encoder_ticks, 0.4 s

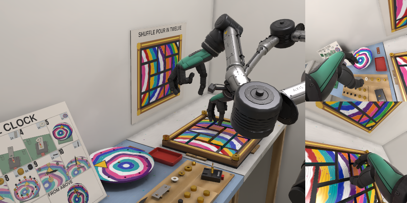R joints 99 21 -117 105 56 -85 126, 473 -62 76, 0 -1 -100, 82 -57 0, 35, tips 15 21 124, 24 72 126, 6 72 125, -10 40 66, -21 40 60. L joints 63 59 -42 128 50 -109 72, 451 247 282, 0 0 -100, -90 -44 0, 57, tips 15 -10 124, 24 -79 125, 6 -84 125, -10 -40 66, -21 -39 60. Torso joints 301. Base. Camera 6 1138 574, 51 -80 -32, -84 -55 1
3173,2292,717,3239,2681,1082,3485,35,15,21,124,24,72,126,6,72,125,-10,40,66,-21,40,60,2769,2721,1565,3499,2621,809,2871,57,15,-10,124,24,-79,125,6,-84,125,-10,-40,66,-21,-39,60,301,0,0,2048

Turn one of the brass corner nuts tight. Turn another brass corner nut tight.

3235,2521,625,3207,2591,1480,3045,35,15,21,124,24,72,126,6,72,125,-10,40,66,-21,40,60,2804,2501,1358,3284,2426,749,3122,39,15,-20,124,24,-72,125,6,-73,125,-10,-40,66,-21,-38,60,301,0,0,2048
